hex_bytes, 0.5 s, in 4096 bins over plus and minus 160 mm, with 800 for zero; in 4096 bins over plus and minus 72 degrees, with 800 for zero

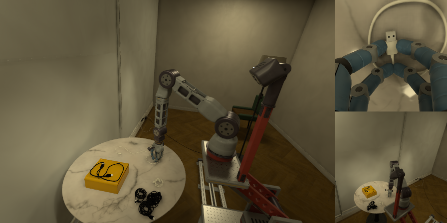R -8 820 977, -3 100 3, -65 -5 76, 10, tips 18 -12 147, 18 14 146, -18 8 147, -18 -2 147. Base. Camera 835, 4 39 92, 100 -9 0

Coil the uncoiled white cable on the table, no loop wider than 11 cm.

7FE7FD7F27EE7E8E1FFFF800800800800800800800800800800800800800800800
